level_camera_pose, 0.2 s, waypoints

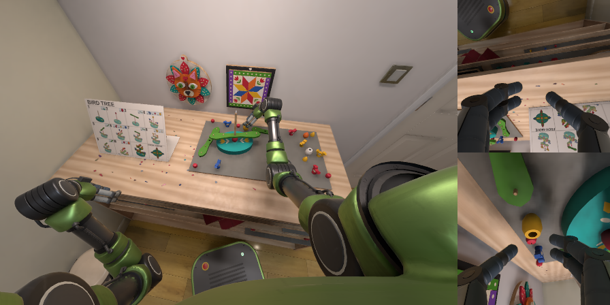R 114 639 719, -52 84 16, -34 -3 -94, 46, tips 0 -32 146, 12 30 146, -12 31 147. L -456 564 231, 14 94 31, -91 0 42, 34, tips 0 26 146, 12 -25 146, -12 -25 146. Base. Camera 718, 0 80 60, 100 0 0
R529660430448584516466497406046t500500500i500500500m500500500 L386641308514594531409500542034t500500500i500500500m500500500 B500500500

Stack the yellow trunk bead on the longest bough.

R529661429449584515467497406045i500501500m500500499 L386641308515594531409500542035
